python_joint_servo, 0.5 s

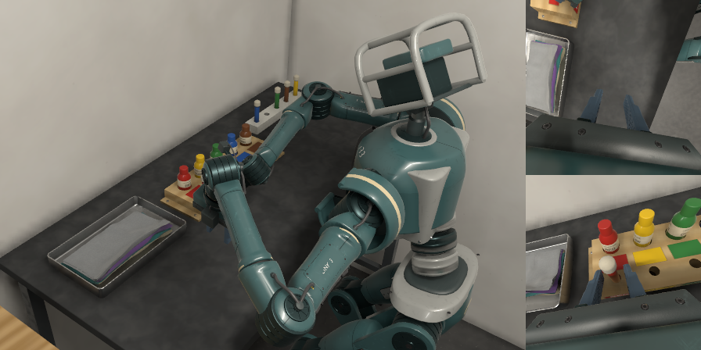R joints 94 -12 -103 82 -134 85 103, 515 141 63, 77 -3 -64, -3 -100 1, 36. L joints 118 97 -89 127 -70 100 -56, 308 361 171, 17 -20 -96, -98 1 -18, 38. Torso joints 294. Base. Camera -274 1147 1031, 42 -69 -58, -84 -54 4
right.servo_j([1.634, -0.210, -1.803, 1.424, -2.347, 1.489, 1.790])
right.gripper.move(0.036)
left.servo_j([2.059, 1.685, -1.553, 2.221, -1.224, 1.738, -0.978])
left.gripper.move(0.038)
torso.move(0.294)
base.move(0.000, 0.000, 0.000)

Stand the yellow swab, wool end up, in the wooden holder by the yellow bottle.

right.servo_j([1.693, -0.168, -1.743, 1.595, -2.302, 1.607, 1.840])
